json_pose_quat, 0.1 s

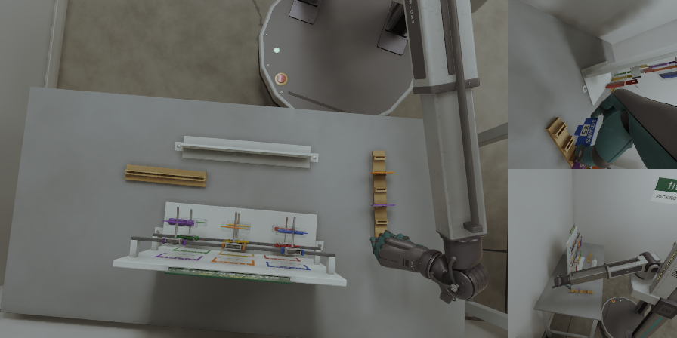R 650 232 828, -46 -20 -87, 44 -90 -2, 28, tips 16 12 122, 15 78 123, 7 33 78, -8 29 71, -16 30 62. Base. Camera 714 -91 2066, -9 -3 -99, -34 94 0
{"arm": {"position": [0.650, 0.232, 0.828], "rotation": [0.049, 0.940, 0.221, -0.255], "gripper": 0.028, "thumb": [0.016, 0.012, 0.122], "index": [0.015, 0.078, 0.123], "middle": [0.007, 0.033, 0.078], "ring": [-0.008, 0.029, 0.071], "little": [-0.016, 0.030, 0.062]}, "base": [0.000, 0.000, 0.000]}

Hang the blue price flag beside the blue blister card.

{"arm": {"position": [0.651, 0.222, 0.855], "rotation": [0.061, 0.920, 0.296, -0.251], "gripper": 0.013, "thumb": [0.016, 0.023, 0.120], "index": [0.016, 0.064, 0.122], "middle": [0.007, 0.032, 0.074], "ring": [-0.008, 0.028, 0.067], "little": [-0.016, 0.029, 0.060]}}
